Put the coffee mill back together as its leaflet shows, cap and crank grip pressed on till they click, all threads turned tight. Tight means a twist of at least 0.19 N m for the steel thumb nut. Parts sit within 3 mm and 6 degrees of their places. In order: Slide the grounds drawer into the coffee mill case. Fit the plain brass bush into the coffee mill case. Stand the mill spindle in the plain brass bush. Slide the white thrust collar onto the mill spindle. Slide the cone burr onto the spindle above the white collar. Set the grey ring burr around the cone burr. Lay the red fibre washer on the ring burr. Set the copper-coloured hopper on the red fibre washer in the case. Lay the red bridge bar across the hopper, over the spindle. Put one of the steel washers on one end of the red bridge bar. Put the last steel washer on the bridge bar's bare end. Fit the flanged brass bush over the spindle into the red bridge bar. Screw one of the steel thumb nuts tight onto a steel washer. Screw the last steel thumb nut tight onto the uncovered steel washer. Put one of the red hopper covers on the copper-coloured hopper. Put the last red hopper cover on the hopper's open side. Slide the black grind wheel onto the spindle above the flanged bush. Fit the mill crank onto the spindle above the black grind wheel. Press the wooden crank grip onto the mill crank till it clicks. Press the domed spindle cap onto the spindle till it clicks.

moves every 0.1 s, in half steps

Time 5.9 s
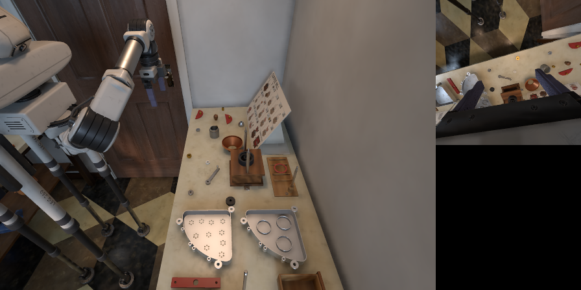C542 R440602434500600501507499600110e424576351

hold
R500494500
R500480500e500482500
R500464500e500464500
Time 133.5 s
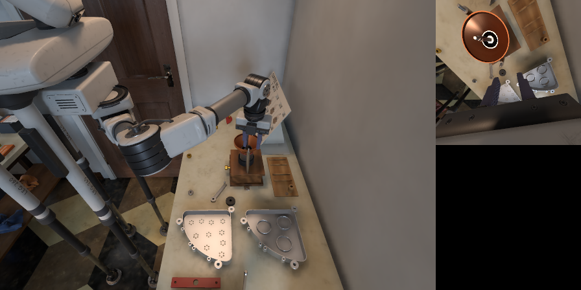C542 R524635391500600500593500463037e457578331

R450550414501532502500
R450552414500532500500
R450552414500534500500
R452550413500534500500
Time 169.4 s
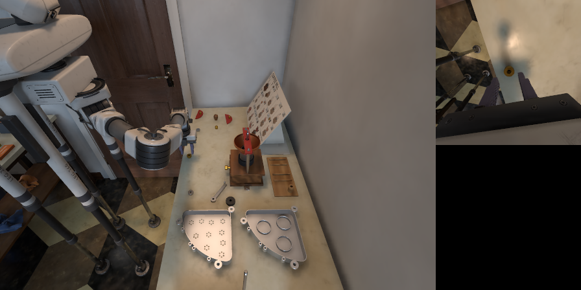C542 R454689445500600500600500498041e451602359

hold
hold
hold
R501516504
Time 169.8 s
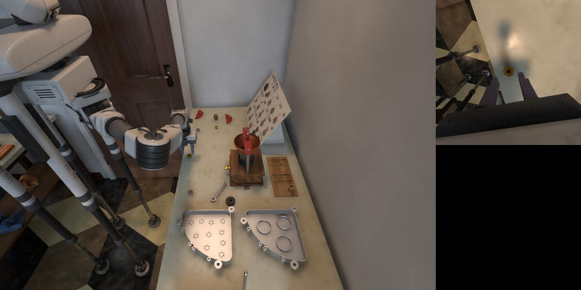C542 R454689445500600500600500498041e451602359

R503530507
R504536509
R502534506500498500500
R501520502
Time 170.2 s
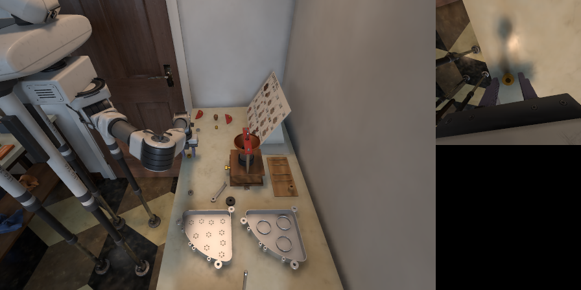C542 R455697446500600500600500498041e453607361

hold
hold
R500500500500500500460
hold
hold
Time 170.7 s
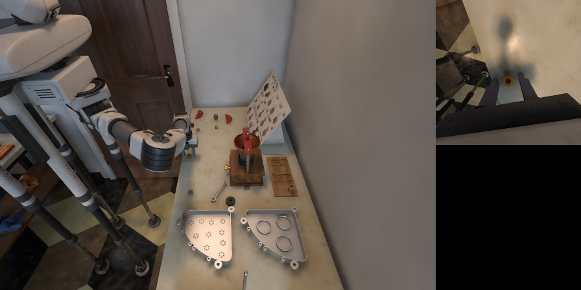C542 R455697446500600500600500498039e453607361

hold
hold
hold
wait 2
R500484500
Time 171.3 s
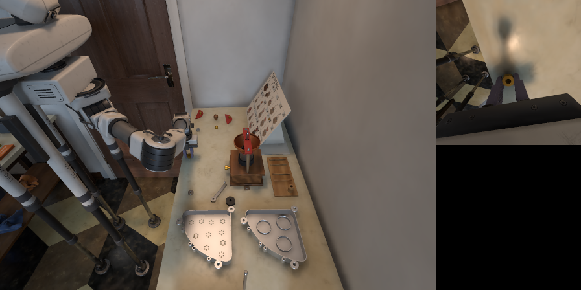C542 R455697446500600500600500498022e453607361

R504464499500502500500
R520442490500508500500e484468480
R540426481500518500500e475460473
R556422472500526500500e470458471
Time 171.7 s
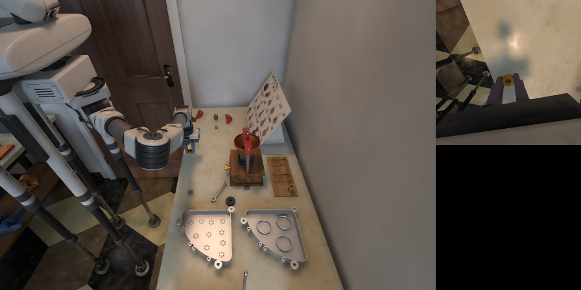C542 R459685444500600500600500492022e450601358

R565424469500530500500
R571426467500530500500
R571426467500530500500
R570426465500532500500
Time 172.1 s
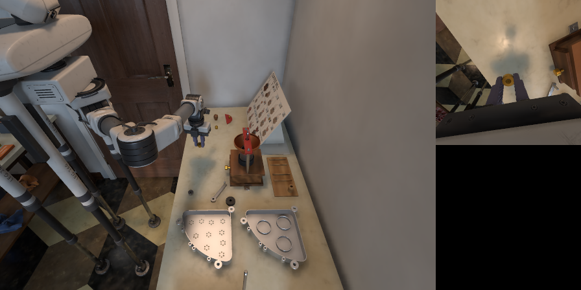C542 R474668437500600501595500470022e444592353

R570426465500532500500
R571428467500532500500
R571428467498532501500
R571426467498530501500
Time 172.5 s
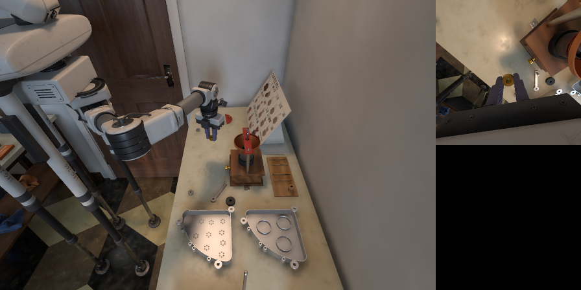C542 R489652429500600501585501447022e441585353

R571426467499530498500
R570426465499530498500
R570428465500530500500
R569428468500528500500
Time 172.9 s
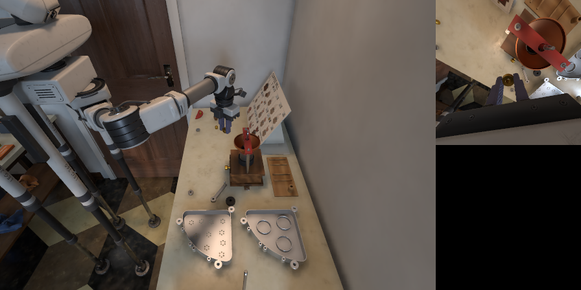C542 R504636422500600501571501430022e442578356

R567436468498528501500
R561462470498530501500
R555492475499530498500
R546510480499524498500
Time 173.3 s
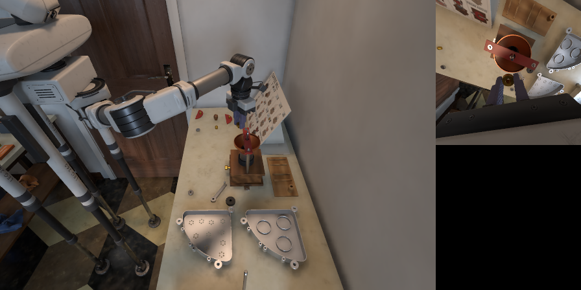C542 R518627416500600501554501416022e446575362

R535512485499514498500
R518508491500506500500
hold
hold
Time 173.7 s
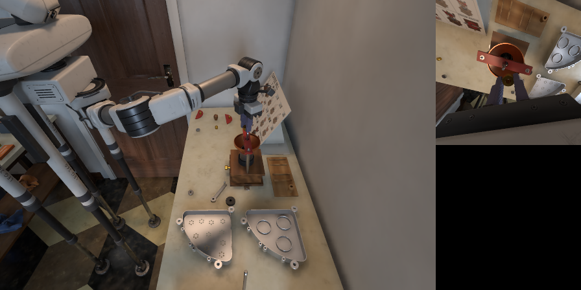C542 R522629413500600501548501412022e448576363

R500500500
hold
R503502503502500499500
R505504509506500500500
R506506511508500499500
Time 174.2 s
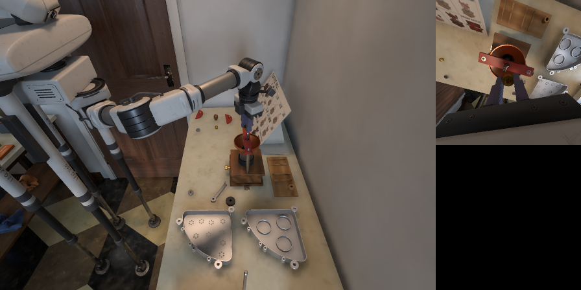C542 R523629414500600504548503412022e448577363

R507506508508500499500
R507506508506500500500
R506506511506500500500
R506506511506500500500
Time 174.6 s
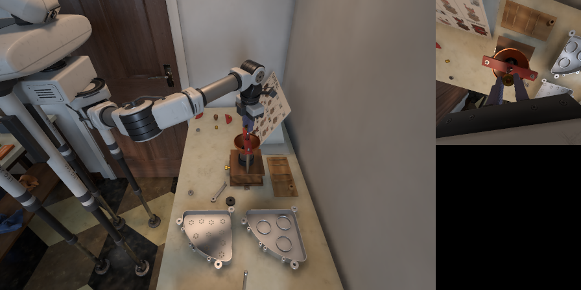C542 R525631416500600509548507413022e449580363

R504508505
R501510502502500499500
R500512500
R499512498
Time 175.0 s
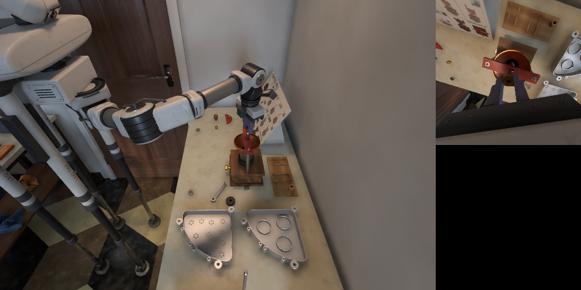C542 R525633417501599510548509413022e449581362

R500512500
R500510500
R500510500
R499510498
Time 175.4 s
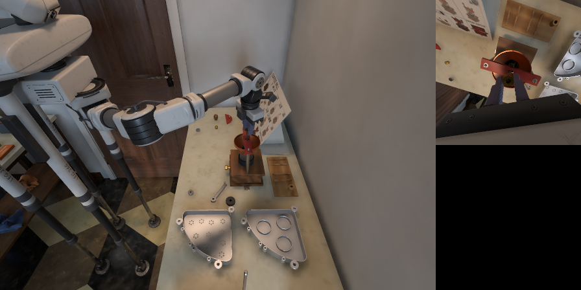C542 R525635417501599510548508413022e449582362

R499510496
R499510496
R499510498
R500512500
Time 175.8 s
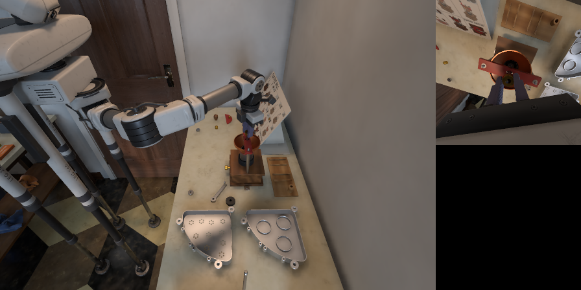C542 R525637416501599510548508413022e449583361

R501510502494500500500
R501508502487500501500
R500498500504500500500
R499494498
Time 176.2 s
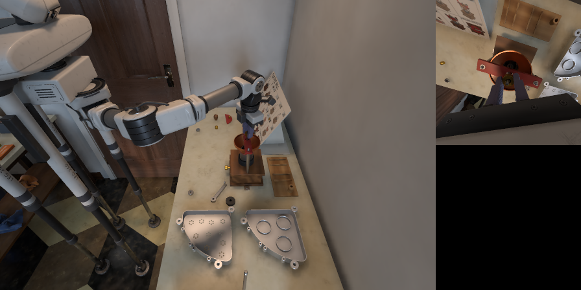C542 R525639416500600509548508413022e449583362

hold
R501498502
hold
hold
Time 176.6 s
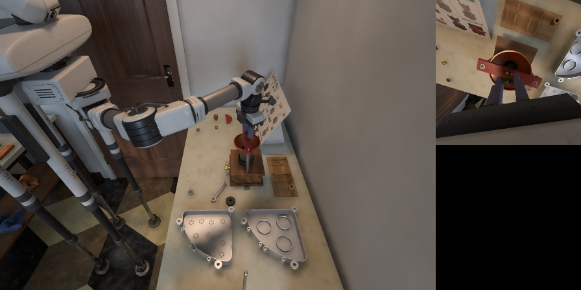C542 R525638416500600510548508413022e449584361

hold
R501500502498500501500
R501502504492498501500
R500506504487498501500
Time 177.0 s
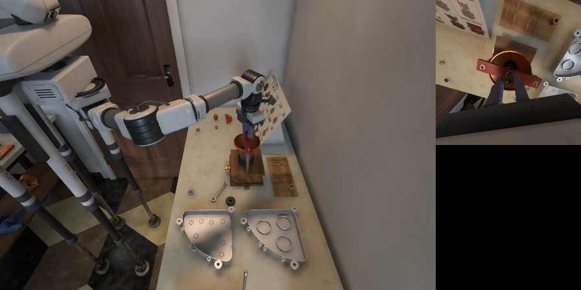C542 R525639417500600506549505413022e450583363

R499508503489500500500
R499510498494500500500
R499512496496500500500
R499512498
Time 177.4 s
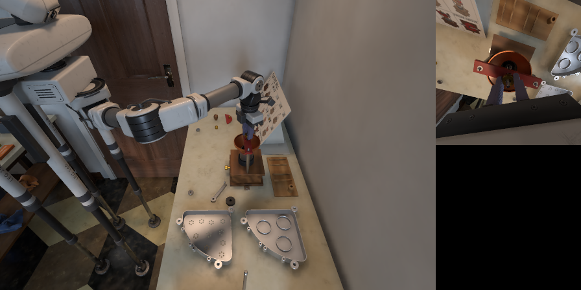C542 R525641416500600501549501413022e451582364

R499512498498500501500
R500512500
R500512500
R500510500
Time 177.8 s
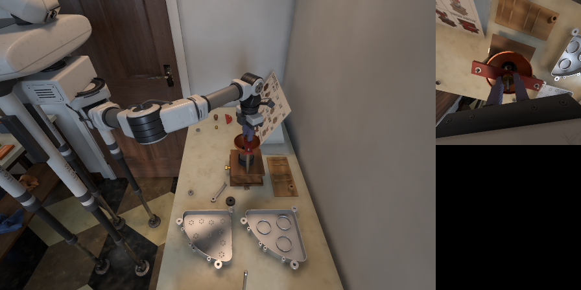C542 R525643416500600501549501413022e451583364

R500500500
hold
hold
hold
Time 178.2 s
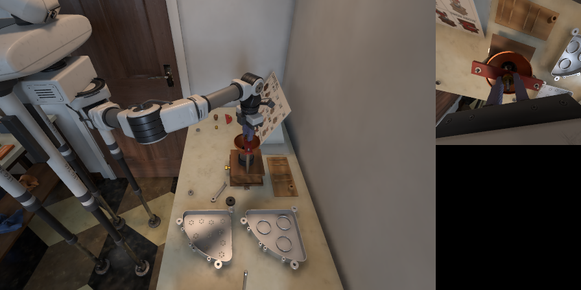C542 R525643416500600500549501413022e451583364

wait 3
R498502501
R496502501
R497502499
hold
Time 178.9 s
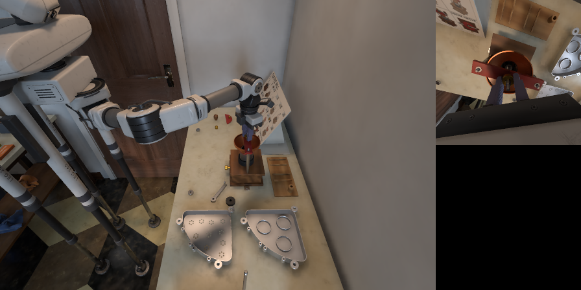C542 R525643417500600500549501413022e451583364

R500502496
R503502497
hold
R503500501
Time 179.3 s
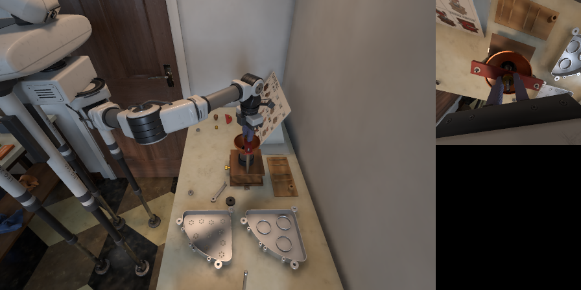C542 R525643416499600501549501413022e451583364

R503500503
R502500506
R500500506499500498500
R500500504
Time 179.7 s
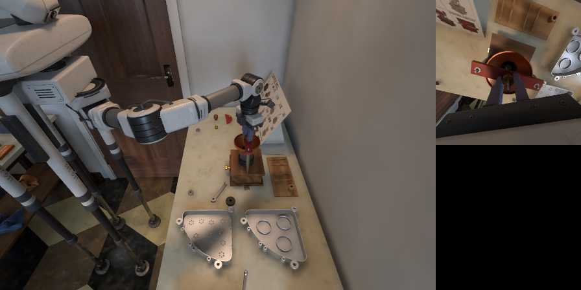C542 R525643416499600500548500413022e451583365

R497500503
R496500501
R497500499
R499500498
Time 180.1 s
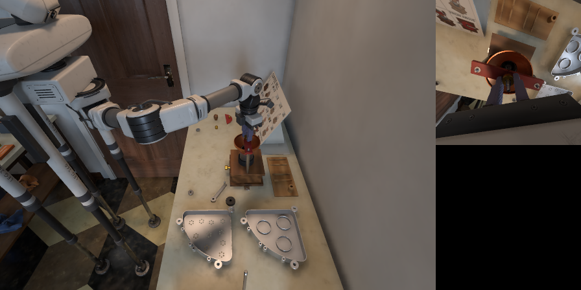C542 R524643416500600500549500413022e451583364

R501500497
R503500497
R504500499
R505500502
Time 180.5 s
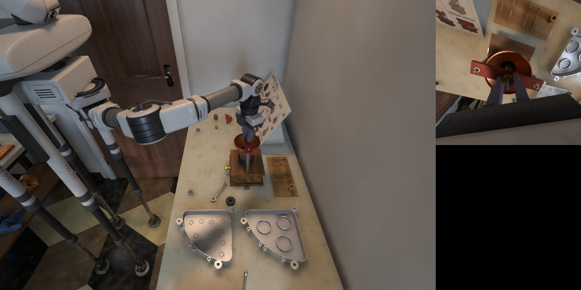C542 R525643416500600500549500413022e451583364

R504500505
R503500507
R500500506
R500500504
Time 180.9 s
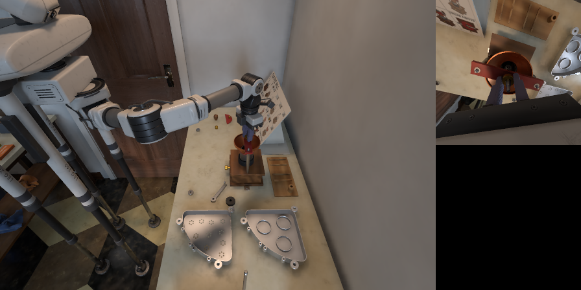C542 R525643416500600500548500412022e451583365

R499500503
R500502500
R500506500
R500510500
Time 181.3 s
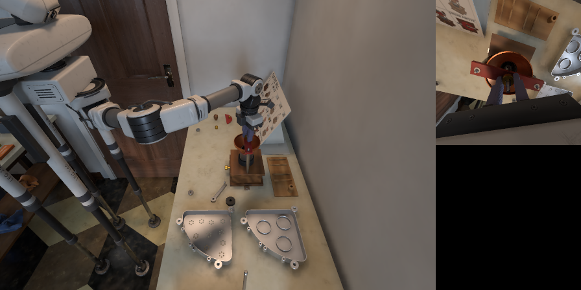C542 R525644416500600500549500413022e451583364

R500508500
hold
hold
R500502500501500502512
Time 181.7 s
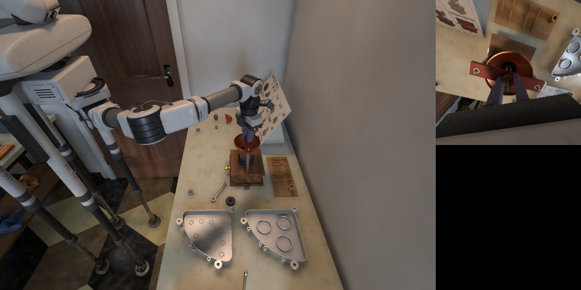C542 R525644416500600500549500413022e451584364

hold
R500500500
hold
hold
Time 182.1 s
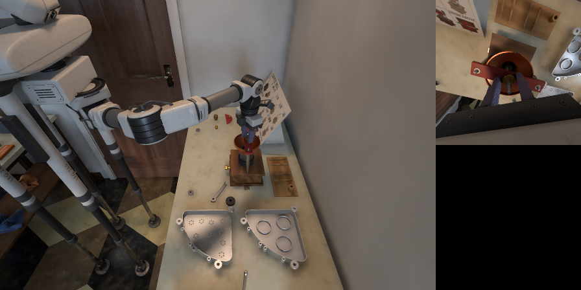C542 R525644416499600500549501413034e451584364

hold
hold
hold
hold
R498502501
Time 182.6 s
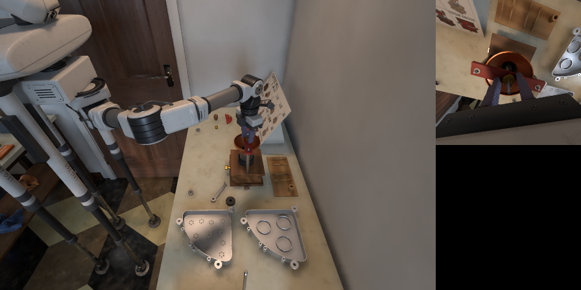C542 R525644416499600500549501413034e451584364

hold
hold
hold
hold
R500486500
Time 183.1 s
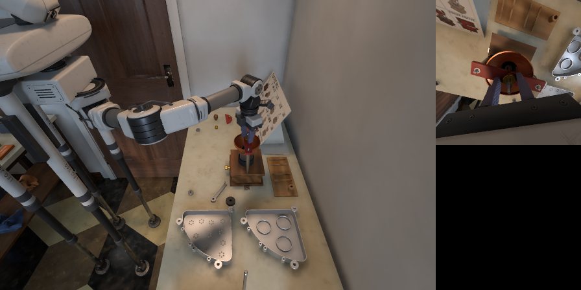C542 R525644416499600500549500413034e451584364

R498464501
R500434500
R499416503500498500507
R484426521500482500500
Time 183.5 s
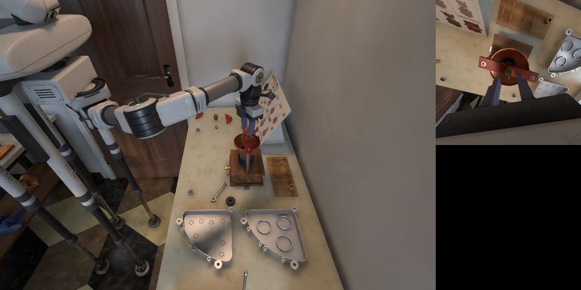C542 R524632417499600500549501413034e450578366

R469456542500464500500
R461490555500448500500
R457514561500438500500
R453534567500438500500
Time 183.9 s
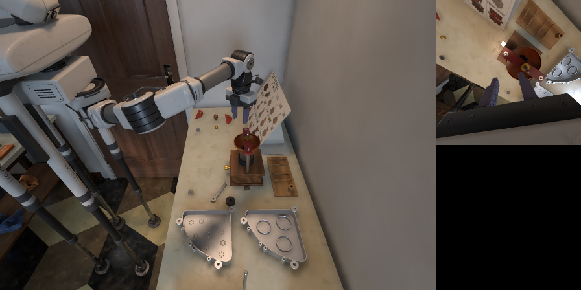C542 R516628428500600500577500436041e450576367

R448548571500442500500
R446556572500442500500
R446560572501438502500
R448562573501436502500
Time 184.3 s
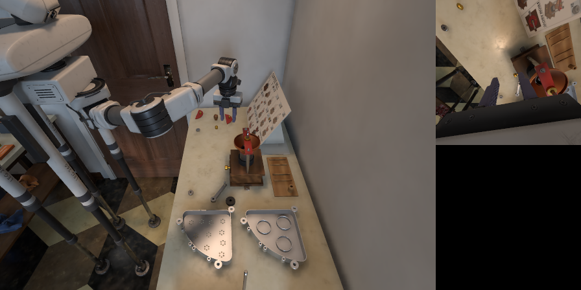C542 R505639443500600499597500476041e454582369

R448562571501438502500
R448560571502438499500
R448560571502436499500
R448560571501436502500
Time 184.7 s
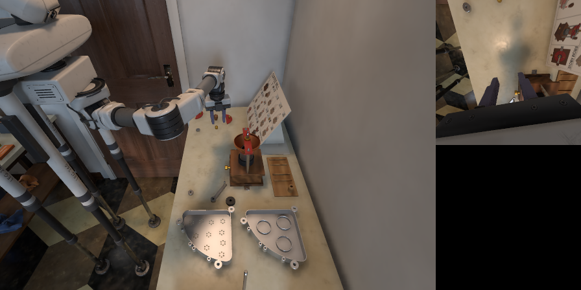C542 R494653459500600499597500524041e461589375

R448562571501438502500
R448562571500438500500
R448560571500438500500
R450560570500438500500
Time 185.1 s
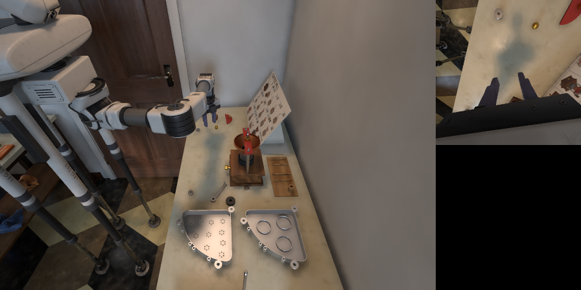C542 R484665473500600499579501561041e467597387

R448560571503436501500
R448560571503436501500
R448560571500438500500
R449560568500440500500
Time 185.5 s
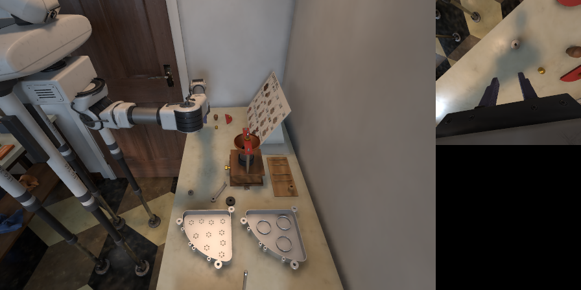C542 R473678488500600499542500591041e472604402

R454556565501444502500
R465542548503456501500
R477526530502472499500
R489512515500486500500
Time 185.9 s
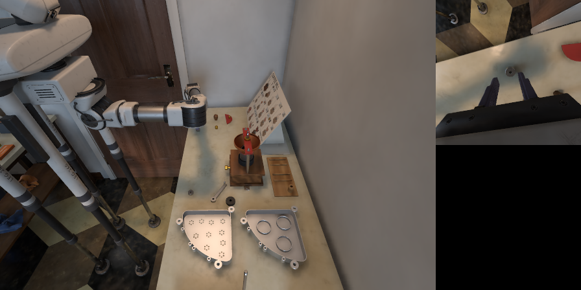C542 R463689501500600500504500600041e474610414

R498502505500496500500
hold
hold
R500516500
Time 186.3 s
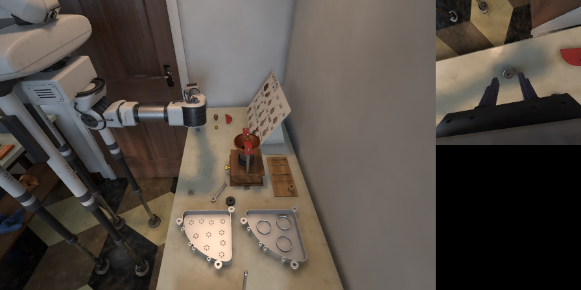C542 R463689502500600500502500600041e474610415

R500532500
R500538500
R500534500
R500522500
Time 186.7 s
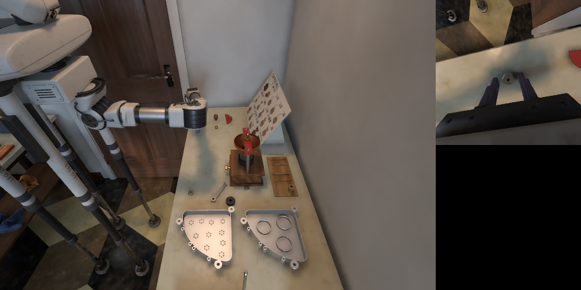C542 R463696502500600500502500600041e474613416

hold
hold
R500498500500502500460
hold
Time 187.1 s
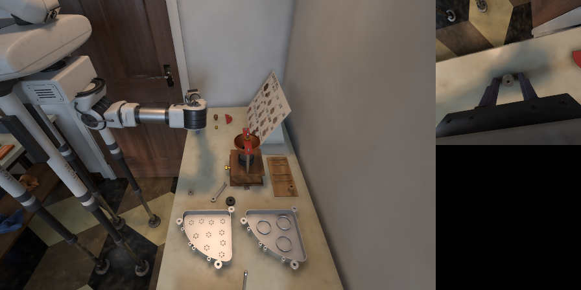C542 R463697502500600500503500600041e473614416

hold
hold
hold
hold
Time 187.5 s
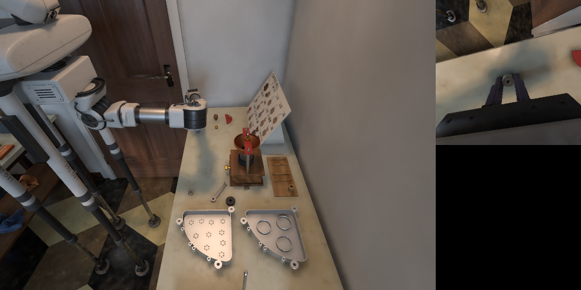C542 R463697502500600500503500600023e473614416

hold
hold
R500484500
R503464497500498500500e500490489
R520444480500496500500e499476470
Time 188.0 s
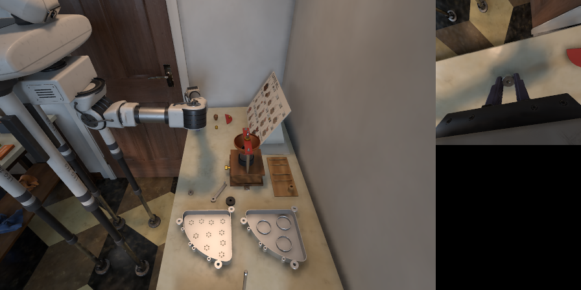C542 R464692501500600500502500600023e474613415

R536432461501492502500
R552430446501488502500
R560434437500488500500
R563438434500488500500
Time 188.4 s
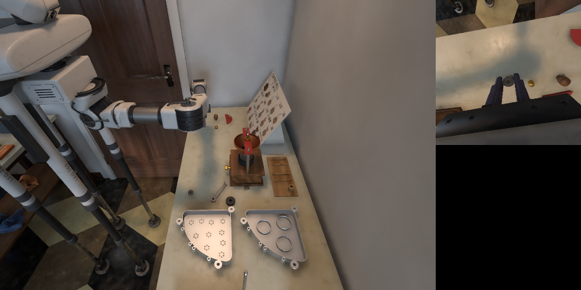C542 R475677488500600500494500600023e472604402

R563440434500486500500
R563440434498486501500
R564438433498486501500
R565438435500488500500
